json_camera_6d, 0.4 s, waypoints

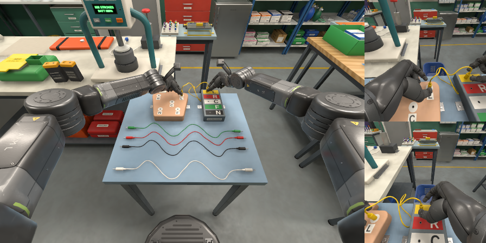R 142 -178 786, -56 39 73, 27 -74 61, 11, tips 15 29 124, 15 65 126, 7 44 74, -10 40 66, -22 39 60. L -14 -156 765, 56 40 73, 26 75 -60, 12, tips 15 -28 124, 15 -65 125, 7 -44 74, -10 -40 66, -21 -39 59. Base. Head 0 49. Camera 558, 0 -65 -76
{"right": {"position": [0.142, -0.178, 0.786], "rotation": [-0.780, -0.544, -0.310, 0.273, -0.741, 0.613], "gripper": 0.011, "thumb": [0.015, 0.029, 0.124], "index": [0.015, 0.065, 0.126], "middle": [0.007, 0.044, 0.074], "ring": [-0.010, 0.040, 0.066], "little": [-0.022, 0.039, 0.060]}, "left": {"position": [-0.014, -0.156, 0.765], "rotation": [0.790, -0.523, -0.319, 0.256, 0.754, -0.605], "gripper": 0.012, "thumb": [0.015, -0.028, 0.124], "index": [0.015, -0.065, 0.125], "middle": [0.007, -0.044, 0.074], "ring": [-0.010, -0.040, 0.066], "little": [-0.021, -0.039, 0.059]}, "base": [0.000, 0.000, 0.000], "head": [0.000, 0.857]}

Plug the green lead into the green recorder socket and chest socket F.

{"right": {"position": [0.177, -0.180, 0.697], "rotation": [-0.938, -0.339, -0.072, 0.230, -0.764, 0.603], "gripper": 0.011, "thumb": [0.015, 0.029, 0.124], "index": [0.015, 0.066, 0.126], "middle": [0.007, 0.044, 0.074], "ring": [-0.010, 0.040, 0.066], "little": [-0.021, 0.039, 0.060]}, "left": {"position": [-0.074, -0.166, 0.683], "rotation": [0.948, -0.306, -0.089, 0.200, 0.787, -0.583], "gripper": 0.012, "thumb": [0.015, -0.028, 0.124], "index": [0.015, -0.066, 0.125], "middle": [0.006, -0.044, 0.073], "ring": [-0.010, -0.041, 0.066], "little": [-0.021, -0.039, 0.059]}, "base": [0.000, 0.000, 0.000], "head": [-0.002, 0.855]}
